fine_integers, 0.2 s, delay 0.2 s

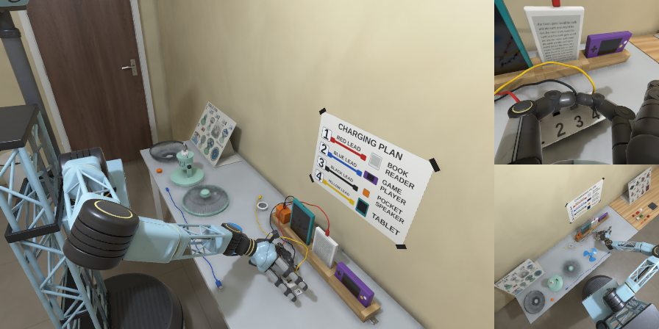R 679 -413 70, 81 -29 -51, -32 -95 4, 0, tips 0 -14 158, 30 123 159, 0 8 161, -30 124 157. Base. Camera 206 -1011 940, 36 78 -52, 91 -41 2
67888,-41285,6954,25494,-3878,14317,0,0,-1375,15832,3034,12267,15886,0,808,16083,-3034,12441,15729,0,0,0

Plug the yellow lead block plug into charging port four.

67896,-41282,6337,25490,-3884,14315,0,0,-983,15668,3034,11501,16476,0,355,15787,-3034,11703,16357,1,0,0
